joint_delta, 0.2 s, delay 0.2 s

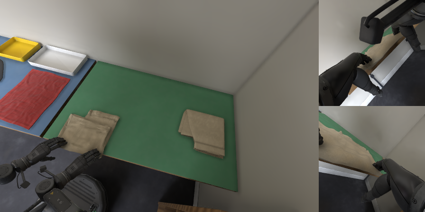R joints 22 27 -92 100 -45 -92 108, 347 -102 -11, 52 -12 -85, 82 -20 53, 96, tips 15 -11 123, 21 106 124, 4 105 125, -12 105 122, -28 103 103. L joints -3 35 -64 108 -64 -50 93, 306 79 -10, 52 -12 -85, -83 19 -53, 96, tips 15 11 123, 21 -104 125, 4 -105 125, -13 -106 122, -28 -103 103. Torso joints 378. Base. Camera 303 -453 885, 52 15 -84, 43 -89 11

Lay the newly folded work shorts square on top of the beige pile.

R501480471434424480550483t500514503i500492502m500495500r500494500l500497502 L496482494435340497632492t500492502i500507501m500505500r500509500l500503502 B500500500
